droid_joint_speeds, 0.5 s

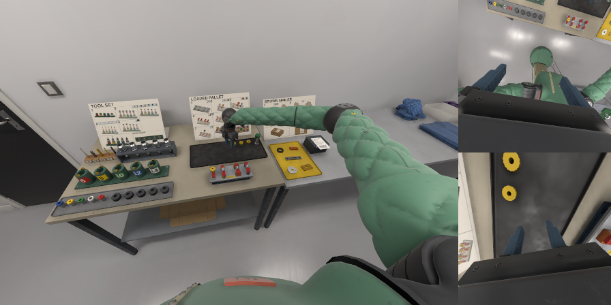R joints 78 33 -98 84 -99 74 -64, 861 -142 74, 0 0 -100, -89 -46 0, 45. L joints 161 54 -105 112 -34 113 -116, 420 263 870, 0 0 -100, 0 -100 0, 110. Torso joints 828. Base. Head -10 45. Camera 143 -12 740, 69 -12 -71, -17 -98 0

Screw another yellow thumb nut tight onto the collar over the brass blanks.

[0.00, -0.07, -0.02, -0.35, 0.10, -0.04, -2.05, 0.57, 0.00, 0.00, 0.00, 0.00, 0.00, 0.00, 0.00, 0.00, 0.000, 0.000, 0.000, 0.000, 0.00, 0.00]
